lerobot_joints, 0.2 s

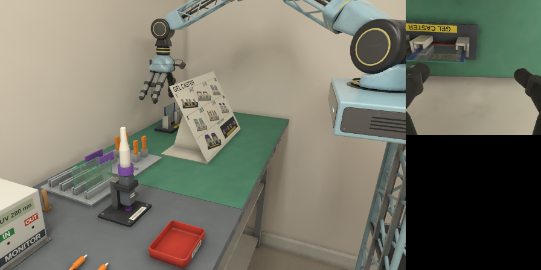R joints 42 61 43 75 -42 61 -80, 836 -248 169, 0 3 -100, 6 100 3, 117, tips 0 -72 176, 30 124 157, 0 68 178, -30 124 158. Torso joints 648. Base. Camera 245 932 468, 30 -89 -34, -94 -33 3
{"j1.pos": 41.8, "j2.pos": 60.8, "j3.pos": 43.2, "j4.pos": 74.7, "j5.pos": -41.5, "j6.pos": 60.6, "j7.pos": -80.0, "grip.pos": 77, "thumb_x.pos": 0.0, "thumb_y.pos": -71.9, "thumb_z.pos": 175.7, "index_x.pos": 30.3, "index_y.pos": 123.9, "index_z.pos": 157.3, "middle_x.pos": 0.0, "middle_y.pos": 67.9, "middle_z.pos": 177.9, "ring_x.pos": -30.3, "ring_y.pos": 124.0, "ring_z.pos": 157.7, "t1.pos": 647.6, "forward.pos": 0.0, "left.pos": 0.0, "turn_left.pos": 0.0}

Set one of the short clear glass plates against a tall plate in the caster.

{"j1.pos": 38.7, "j2.pos": 59.6, "j3.pos": 43.1, "j4.pos": 77.9, "j5.pos": -41.5, "j6.pos": 59.0, "j7.pos": -75.2, "grip.pos": 76, "thumb_x.pos": 0.0, "thumb_y.pos": -70.3, "thumb_z.pos": 175.8, "index_x.pos": 30.3, "index_y.pos": 124.2, "index_z.pos": 157.1, "middle_x.pos": 0.0, "middle_y.pos": 68.4, "middle_z.pos": 177.8, "ring_x.pos": -30.3, "ring_y.pos": 124.1, "ring_z.pos": 157.7, "t1.pos": 648.5, "forward.pos": 0.0, "left.pos": 0.0, "turn_left.pos": 0.0}
